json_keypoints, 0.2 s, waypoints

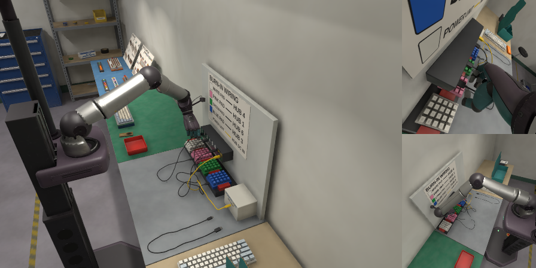R 623 173 963, 9 9 -99, -3 -100 -9, 11, tips 17 29 107, 18 65 108, 6 44 74, -10 41 64, -22 39 58. Base. Camera 150 -1076 1838, 31 78 -54, 92 -38 -2
{"arm": {"points": [611.7, 163.0, 1082.3, 623.4, 188.8, 964.7, 622.5, 158.1, 961.9], "thumb": [17.3, 28.7, 106.8], "index": [17.7, 65.5, 107.7], "middle": [5.9, 43.8, 73.7], "ring": [-10.1, 40.8, 64.0], "little": [-21.7, 39.2, 58.0]}, "base": [0.0, 0.0, 0.000]}

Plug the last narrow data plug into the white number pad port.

{"arm": {"points": [606.8, 161.7, 1098.1, 618.5, 187.5, 980.5, 617.7, 156.9, 977.7], "thumb": [17.3, 29.0, 106.8], "index": [17.5, 65.2, 108.2], "middle": [5.7, 44.0, 74.0], "ring": [-10.1, 41.0, 65.2], "little": [-20.7, 38.9, 59.5]}, "base": [0.1, 0.0, 0.000]}
